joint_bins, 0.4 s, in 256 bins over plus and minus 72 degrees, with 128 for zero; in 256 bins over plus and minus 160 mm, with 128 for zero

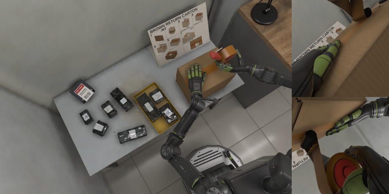R joints 106 56 -110 99 -130 -1 119, 644 -180 358, 99 12 8, -9 94 -32, 96, tips 14 -4 125, 20 111 120, 3 113 122, -13 110 120, -28 108 100. L joints 58 19 -58 90 22 -54 39, 627 -14 178, 40 -19 -90, -81 38 -44, 29, tips 56 -104 74, 27 -143 98, 4 -153 102, -18 -144 98, -40 -123 85. Torso joints 374. Base. Camera 271 380 1482, 29 -5 -96, -38 -92 -6

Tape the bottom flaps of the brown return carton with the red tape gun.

117 126 143 131 126 138 124 228 128 128 128 128 128 128 128 128 128 128 128 128 128 128 128 130 129 130 133 131 122 128 65 127 128 128 128 126 125 128 128 128 128 128 128 128 128 128 128 128 128 128
